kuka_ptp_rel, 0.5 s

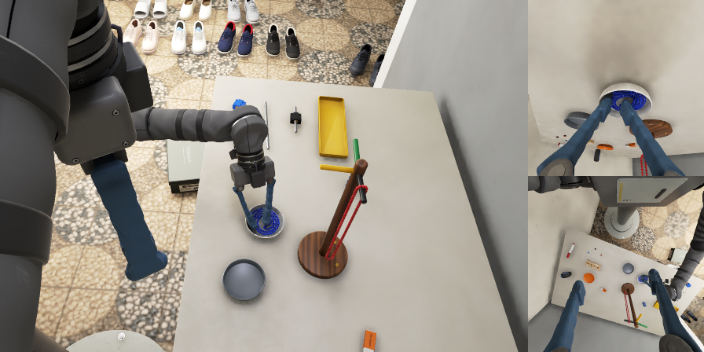R joints 147 28 -93 93 -90 140 -169, 327 -94 584, 0 0 -100, -16 99 0, 124. L joints 44 30 -41 81 -139 104 89, 584 142 25, 0 -50 -87, 100 0 0, 17. Camera 362 -320 903, 26 54 -80, 94 -34 7

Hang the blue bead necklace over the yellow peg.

L: PTP_REL {A1 -0.31, A2 -0.01, A3 0.04, A4 -0.12, A5 0.06, A6 -0.39, A7 -0.10}
L: GRIP(8.2)
